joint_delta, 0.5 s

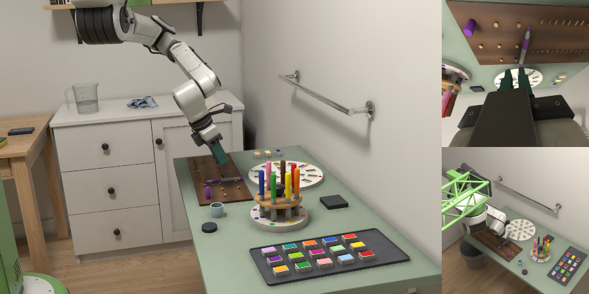R joints -71 84 128 136 -30 -70 86, 626 65 862, 41 8 -91, -19 98 0, 16. Torso joints 487. Base. Camera 402 -1222 1334, 16 93 -32, 98 -19 -5

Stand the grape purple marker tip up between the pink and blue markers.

R380490572472607662680500
